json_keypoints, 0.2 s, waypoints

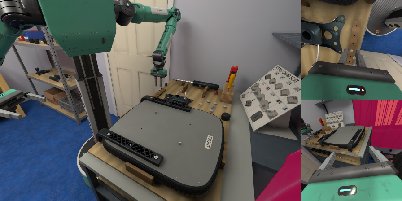R 291 -316 229, 63 73 -26, 76 -65 -1, 110. L 229 400 109, 1 0 -100, -92 -40 -1, 26. Base. Camera 947 -195 523, -70 51 -51, 59 80 -1
{"right": {"points": [215.6, -404.1, 260.5, 241.8, -273.9, 229.4, 340.2, -358.9, 228.2]}, "left": {"points": [228.1, 400.4, 228.7, 207.9, 391.0, 108.5, 250.3, 409.3, 108.8]}, "base": [0.0, 0.0, 0.000]}

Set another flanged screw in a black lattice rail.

{"right": {"points": [217.0, -405.6, 259.7, 242.3, -275.0, 229.0, 341.3, -359.2, 227.8]}, "left": {"points": [211.8, 424.9, 213.1, 190.6, 415.5, 93.1, 232.9, 434.0, 93.1]}, "base": [0.2, -0.2, 0.000]}
